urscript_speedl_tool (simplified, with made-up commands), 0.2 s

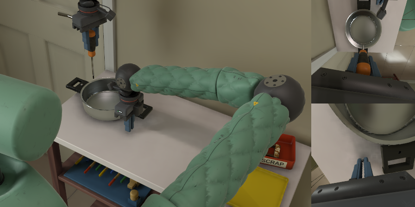R -52 947 1052, 0 100 -1, 49 1 87, 7. L -192 724 1222, -1 100 0, -67 0 -75, 28. Base. Camera 972, 3 62 78, 100 -4 0

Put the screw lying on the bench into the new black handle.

right: speedl(in_tool([0.003, 0.009, -0.142, 0.00, 0.00, 0.00]), a=5)
right: rq_move(255)
left: speedl(in_tool([0.000, 0.000, 0.000, 0.00, 0.00, 0.00]), a=5)
left: rq_move(255)
set_base([0.000, 0.000, 0.00])
